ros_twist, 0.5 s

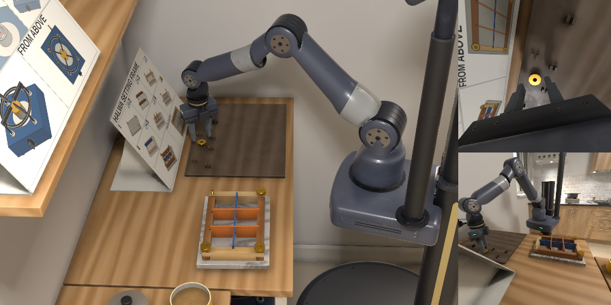R 631 -39 905, 0 0 -100, -69 -72 0, 42. Base. Camera -83 1519 2138, 29 -74 -61, -94 -34 -4

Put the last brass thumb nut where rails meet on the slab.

twist: {linear: {x: -0.001, y: 0.001, z: -0.052}, angular: {x: -0.01, y: -0.01, z: 0.00}}
gripper: {position: 0.042}
cmd_vel: {linear: {x: 0.000, y: 0.000}, angular: {z: 0.000}}
